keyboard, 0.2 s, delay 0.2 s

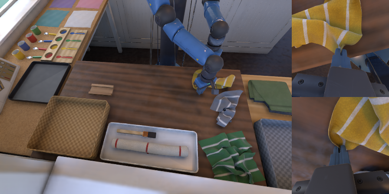R 260 706 420, 0 100 0, 92 0 40, 3. L 313 672 566, -2 98 -17, -80 9 60, 2. Base. Camera 1540, -6 87 49, 100 6 0

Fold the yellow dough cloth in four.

R> x3 L> x2
